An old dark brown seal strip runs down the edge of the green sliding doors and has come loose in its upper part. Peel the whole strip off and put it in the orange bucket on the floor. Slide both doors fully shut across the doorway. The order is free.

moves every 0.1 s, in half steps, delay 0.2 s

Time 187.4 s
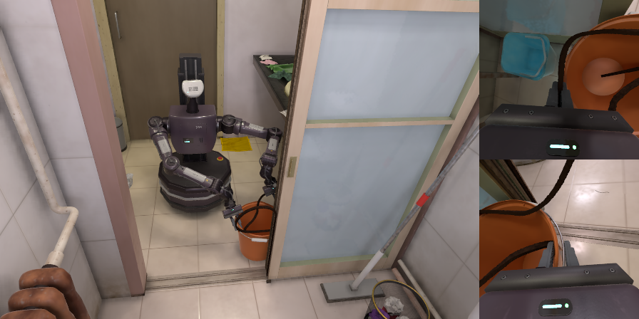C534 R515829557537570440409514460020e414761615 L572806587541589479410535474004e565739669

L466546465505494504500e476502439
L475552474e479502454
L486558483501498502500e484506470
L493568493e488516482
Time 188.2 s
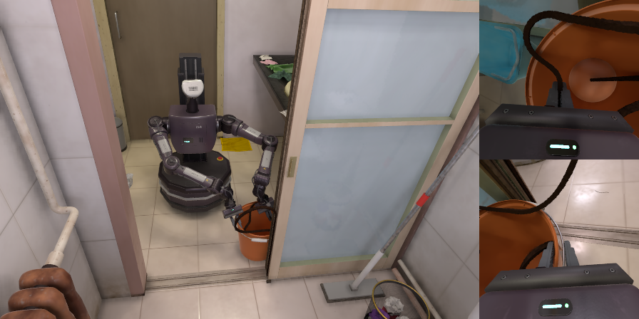C534 R515829557537570439409514460020e414761614 L563831578539591486410534471004e557743653

L504560499e488534496
L507556500e487526492
L507552500e486522490
L508548502
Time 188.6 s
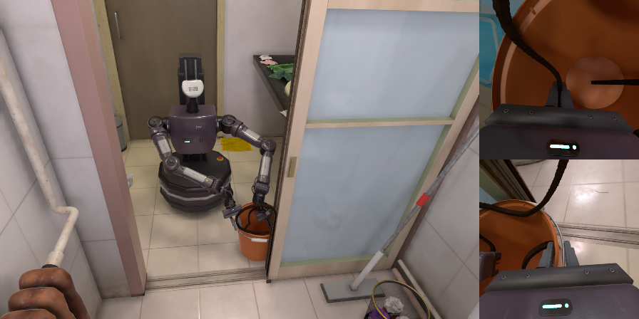C534 R515829557537570439409514460020e414761614 L564846577539591486410534471004e555750652

L506546506
L507540503
L502528503
L501516502
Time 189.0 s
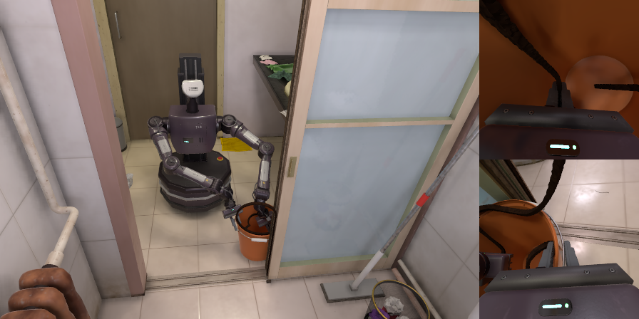C534 R515829557537570439409514460020e414761614 L566856577539591485410534471004e552754650

L501508504
hold
hold
hold
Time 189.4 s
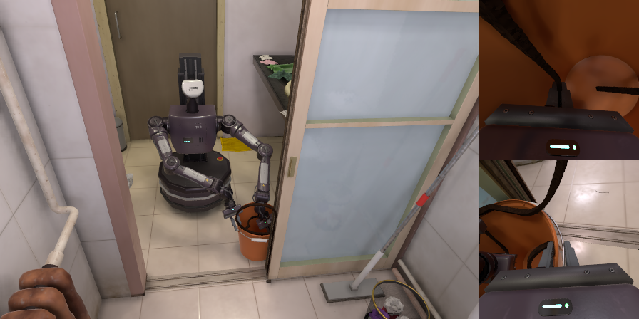C534 R515829557537570439409514460020e414761614 L567859577539591485410534471004e551755650

hold
hold
hold
hold
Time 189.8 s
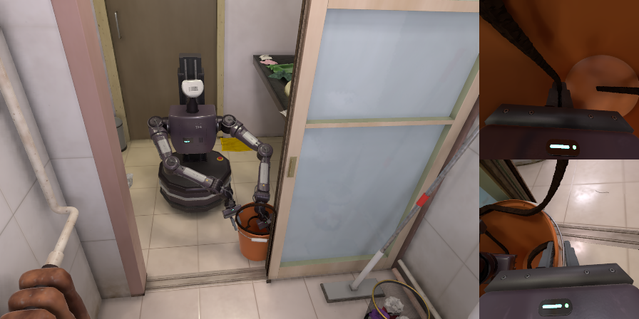C534 R515829557537570439409514460020e414761614 L567859577539591485410534471004e551755650

hold
hold
hold
hold
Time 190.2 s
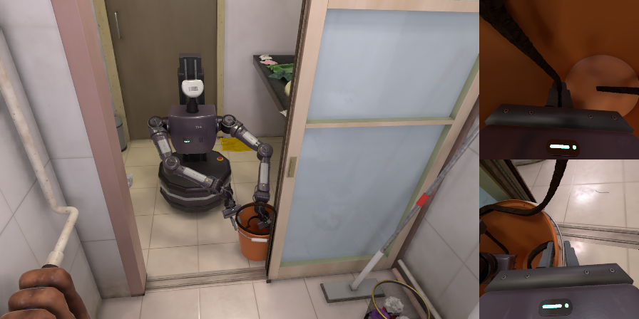C534 R515829557537570439409514460020e414761614 L567859577539591485410534471004e551755650

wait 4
L498502504501500502508
hold
L498502504503500501510
L498504504502500499506
L499504503500500500509
L501500502
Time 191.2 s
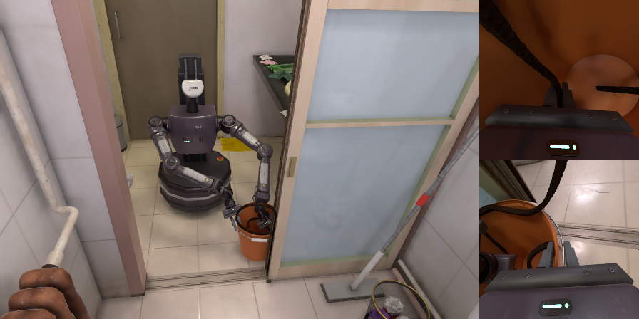C534 R515829557537570440409514460020e414761614 L567861577539591485410534471014e551755650

L501500502500500500514
L500502500
L500500500500500500513
L503494501
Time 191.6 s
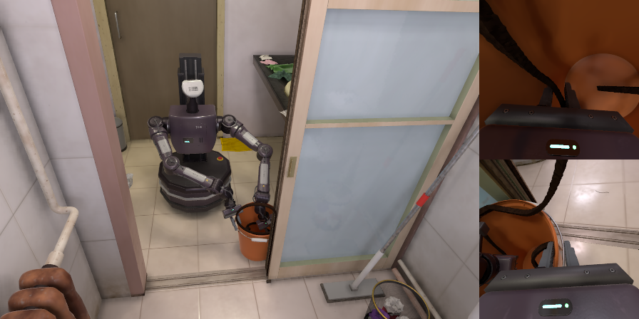C534 R515829557537570439409514460020e414761614 L567861577539591485410534471028e551756650

L507482503
L507464503
L506448501
L503436501
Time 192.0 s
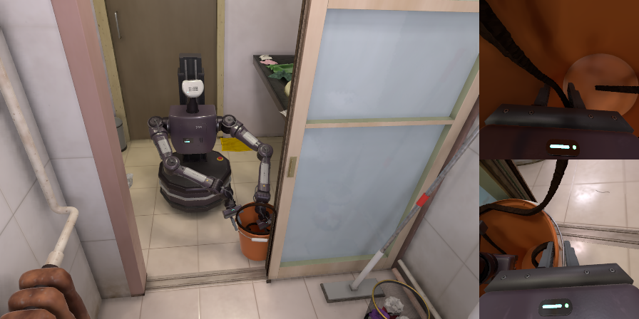C534 R516829558537570440409514460020e414761615 L568858578538591485410533471034e552754651

L498428504500500500504
L493422504497500502500
L489420502493502504508
L485424503490504510500
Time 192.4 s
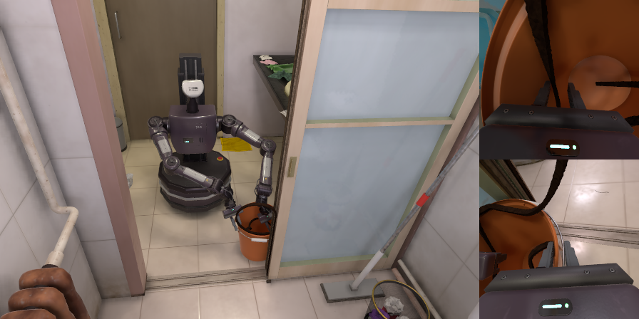C534 R515829557537570439409513460020e414761615 L567843578538591484410532471034e557748655

L481426501484506516506
L478428500482508520500
L476428500479510522506
L476428500476510521500
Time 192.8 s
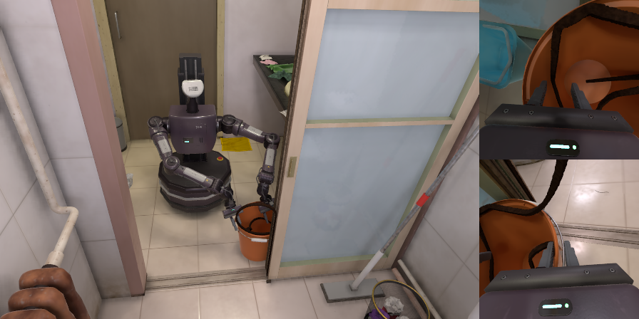C534 R515829557537570439409514460020e414761615 L564827578527592473406519472048e564741666

L477430498476508521504
L480436499480508521500
L481446501483508518500
L486462500488506511500
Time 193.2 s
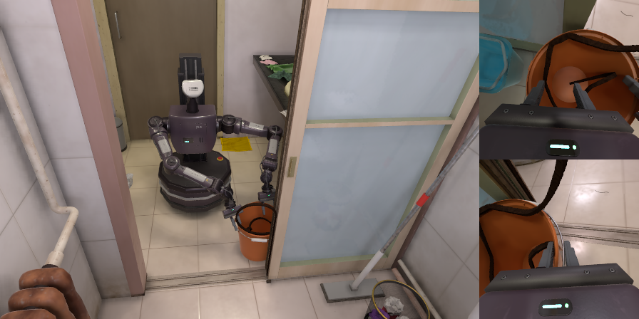C534 R515829557537570439409514460020e414761615 L559812578510589456403499477058e568736680

L493476500493504507500
L497488499
L498496501498500501503
hold
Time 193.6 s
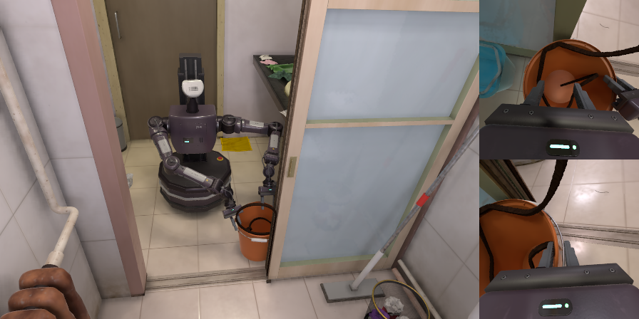C534 R515829557537570439409514460020e414761615 L557806578503587450402491480058e568734685

hold
hold
L500498500500500500503
hold
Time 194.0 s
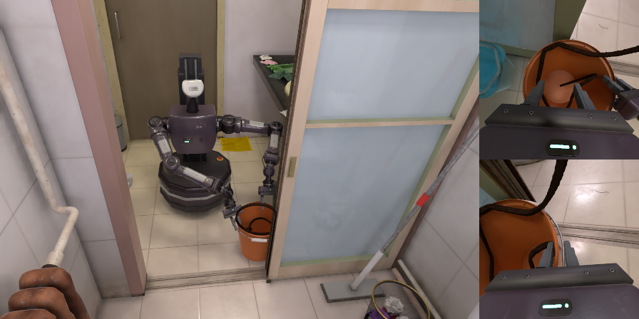C534 R515829557537570439409514460020e414761615 L557807578502586450402491480061e568734685

hold
L498496501
L493488500498498501500
L486474497497496502500
L477456494493494507500
L468438492491492511503
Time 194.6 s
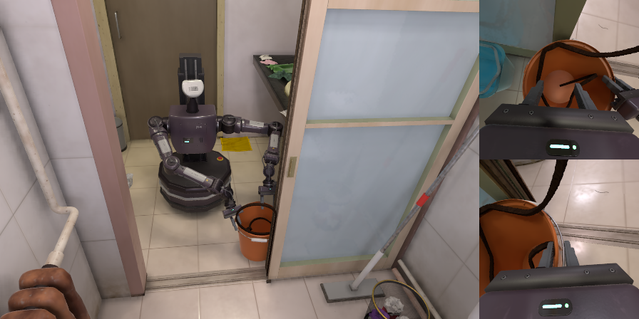C534 R515829557537570439409514460020e414761615 L556805578502586449403490479061e568734686

L459422489487490513500
L452412486487490516504
L451408485485488517500
L453410484485488517500
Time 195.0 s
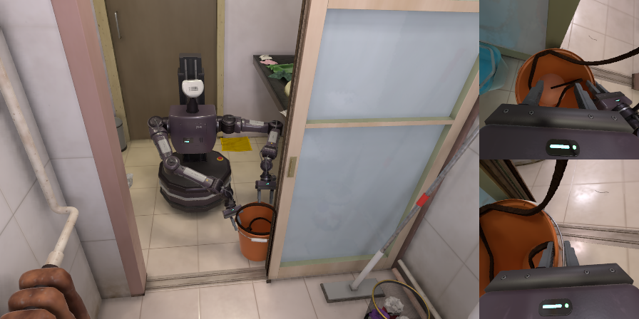C534 R515829557537570439409514460020e414761615 L548791576498582443405480474061e568732687

L453416474485488517500
L454422461485488517500
Re503500501 L459426446485488517500e497494456
L461432435485488517500
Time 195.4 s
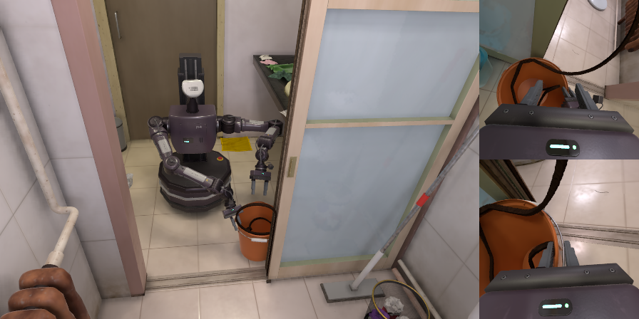C534 R515829557537570439409513460020e414761615 L538772571494574433412464469065e568731684

L462434426482488517500
L464440425483488518500
L468446435487490516500
L472452444487490513500
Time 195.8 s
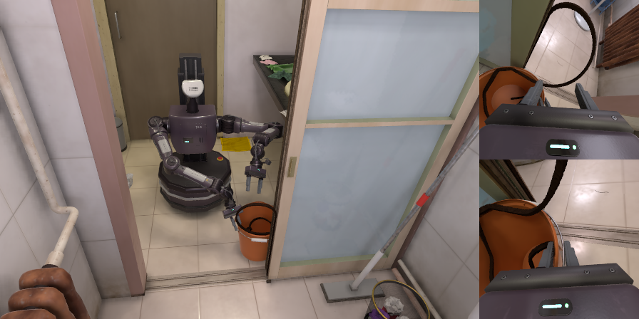C534 R515829557537570439409514460020e415761615 L530758556491565424421449466065e566730672

L480464460491492508500
L489476476493496504500
L495488489
hold
